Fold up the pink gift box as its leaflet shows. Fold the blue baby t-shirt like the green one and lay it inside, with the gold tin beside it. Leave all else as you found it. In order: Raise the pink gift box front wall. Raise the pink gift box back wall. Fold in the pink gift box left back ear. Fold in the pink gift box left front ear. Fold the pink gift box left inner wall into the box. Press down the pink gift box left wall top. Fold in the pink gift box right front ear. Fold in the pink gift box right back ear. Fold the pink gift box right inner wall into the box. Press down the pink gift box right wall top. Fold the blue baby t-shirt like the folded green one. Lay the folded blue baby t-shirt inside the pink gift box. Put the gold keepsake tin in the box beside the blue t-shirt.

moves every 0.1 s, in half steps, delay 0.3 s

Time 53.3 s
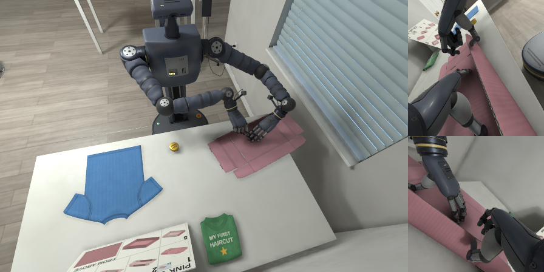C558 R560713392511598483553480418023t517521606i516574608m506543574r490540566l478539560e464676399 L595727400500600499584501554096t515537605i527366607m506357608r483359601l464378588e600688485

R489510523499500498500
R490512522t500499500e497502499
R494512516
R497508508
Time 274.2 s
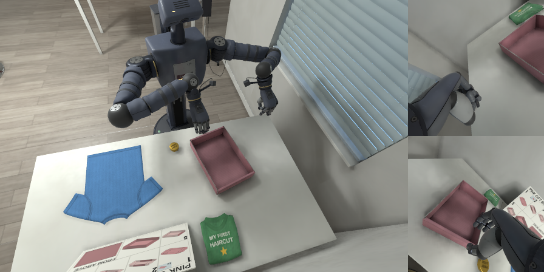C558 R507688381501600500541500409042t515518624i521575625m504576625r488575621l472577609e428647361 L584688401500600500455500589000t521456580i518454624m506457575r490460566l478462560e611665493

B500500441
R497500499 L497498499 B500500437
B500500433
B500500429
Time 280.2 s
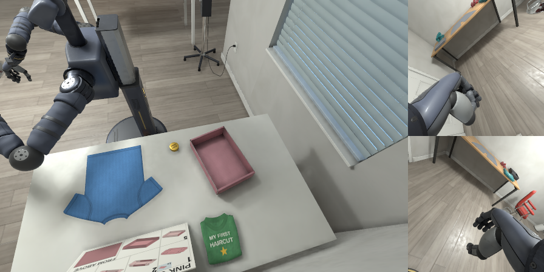C558 R263688451500600499402500481042t515518624i521575625m504576625r488575621l472577609e263647533 L265688370500600500597500523000t521456580i518454624m506457575r490460566l478462560e346665324

B500500527
L502500499 B500500534
B500500540
L502500499 B500500546
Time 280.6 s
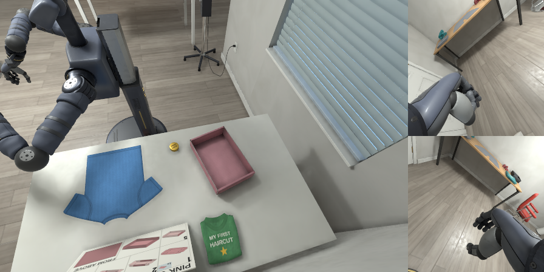C558 R263688447500600499402500478042t515518624i521575625m504576625r488575621l472577609e261647529 L268688367500600500597500526000t521456580i518454624m506457575r490460566l478462560e351665323

R501500497 B500500551
B500500557
L502498499 B500500562
B500500566
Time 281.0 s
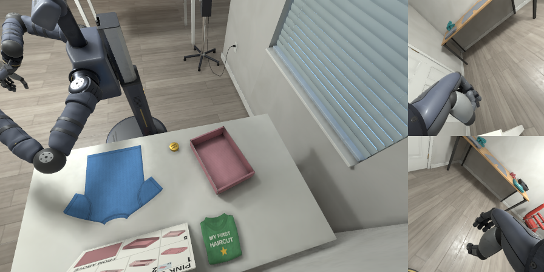C558 R266688433500600499406500465042t515518624i521575625m504576625r488575621l472577609e254647516 L282688353500600500592500539000t521456580i518454624m506457575r490460566l478462560e367665321

L502500499 B500500570
B500500574
B500500578
B500500580
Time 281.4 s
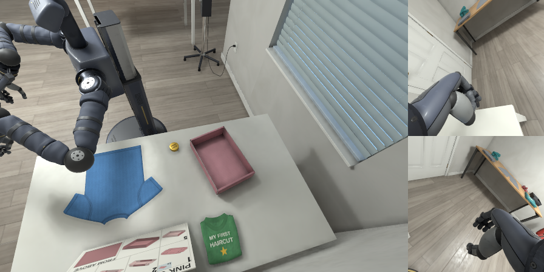C558 R274688413501600499414500448042t515518624i521575625m504576625r488575621l472577609e246647493 L304688338500600500583500555000t521456580i518454624m506457575r490460566l478462560e393665323

B500500582
B500500584
B500500586
R502498499 B500500587
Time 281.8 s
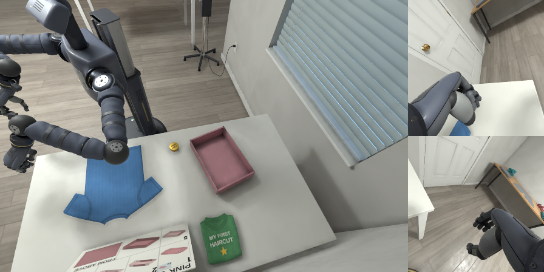C558 R288688391501600500429500430042t515518624i521575625m504576625r488575621l472577609e242647464 L335688326500600500568500573000t521456580i518454624m506457575r490460566l478462560e424665331

B500500586
B500500586
B500500585
B500500584
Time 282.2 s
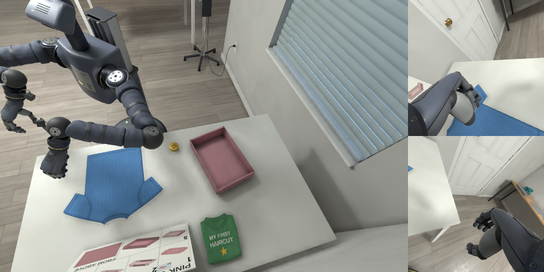C558 R309688372501600500449500414042t515518624i521575625m504576625r488575621l472577609e246647431 L371688321500600500547500588000t521456580i518454624m506457575r490460566l478462560e456665349

B500500581
B500500578
R498500501 B500500575
B500500572
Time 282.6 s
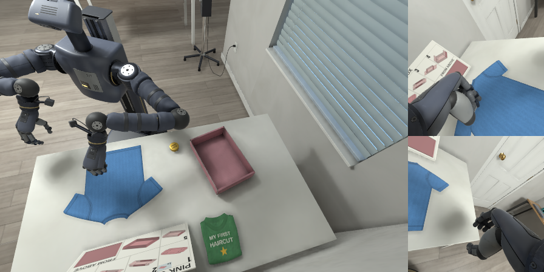C558 R333687359501600500472500404042t515518624i521575625m504576625r488575621l472577609e258647400 L406688325500600500524500597000t521456580i518454624m506457575r490460566l478462560e481665373

B500500568
B500500563
B500500558
R498500501 B500500553
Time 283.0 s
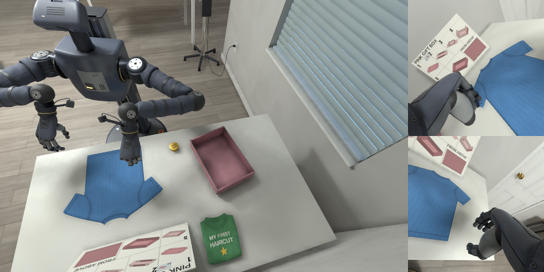C558 R357688353501600500494500400042t515518624i521575625m504576625r488575621l472577609e275647376 L435688336500600500502500600000t521456580i518454624m506457575r490460566l478462560e499665400

B500500548
B500500542
L497498499 B500500535
B500500529
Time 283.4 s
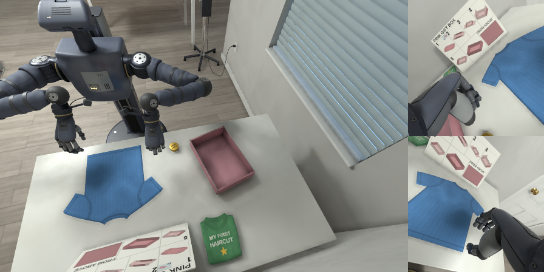C558 R374688352501600500509500400042t515518624i521575625m504576625r488575621l472577609e292647360 L454688347500600500487500599000t521456580i518454624m506457575r490460566l478462560e508665424

B500500522
R497500499 B500500516
L497500499 B500500509
hold
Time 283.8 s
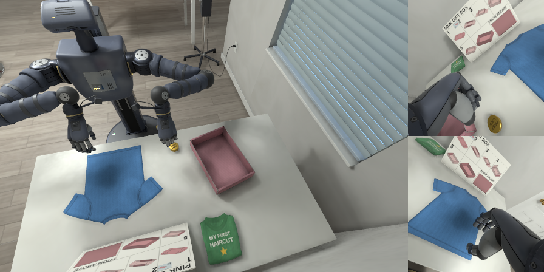C558 R387688353501600500521500402042t515518624i521575625m504576625r488575621l472577609e303647352 L467688357500600500475500597000t521456580i518454624m506457575r490460566l478462560e511665438

R498500501
hold
L500500500
hold
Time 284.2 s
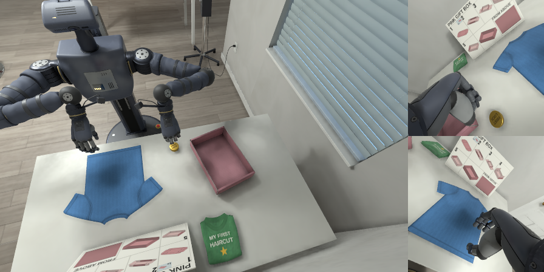C558 R389688353501600500523500403042t515518624i521575625m504576625r488575621l472577609e307647350 L469688359500600500473500596000t521456580i518454624m506457575r490460566l478462560e512665443

hold
Lt500500501i499497501
Lt500500512i498485504
Lt497514535i497465505
Lt495541542i498456501l500499500
Lt495552530i499459497l501499500
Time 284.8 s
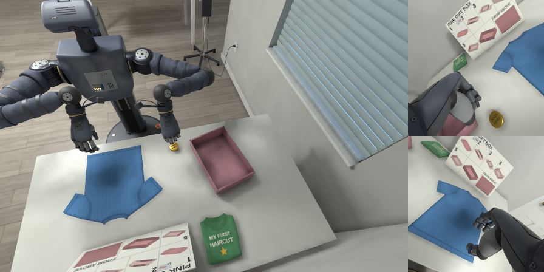C558 R389688353501600500523500403042t515518624i521575625m504576625r488575621l472577609e306647350 L469688359500600500473500596000t521456581i517452625m506457575r490460566l478462560e512665442

Lt497542510i500471495
Lt499522498
Lt500509498
hold
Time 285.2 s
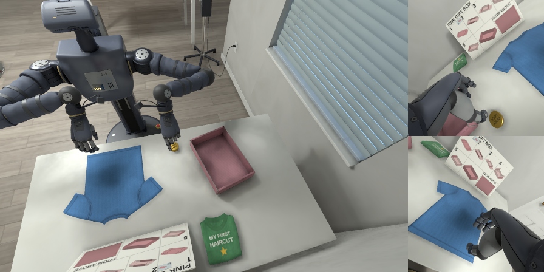C558 R389688353501600500523500403042t515518624i521575625m504576625r488575621l472577609e306647350 L469688359500600500473500596053t516498626i515404626m506457575r490460566l478461560e512665442

hold
Rt500498501i500504501m500497499
Rt500490502i499513502m500485491r500490496l501497500
Rt500480501i496522500m501472474r501474482l504478493
Rt500475499i495523498m501474462r502467462l507463475
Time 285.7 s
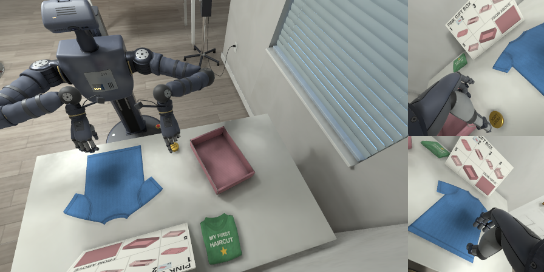C558 R389688353501600500523500403042t515518624i521575625m504576625r488575621l472577609e306647350 L469688359500600500473500596071t515513623i515396624m506457575r490460566l479461560e512665442

Rt500479497i496518496m502484465r502476452l505468459
Rm501496479r501490467l503484461
Rm501497491r501498486
Rm500499494l500500493
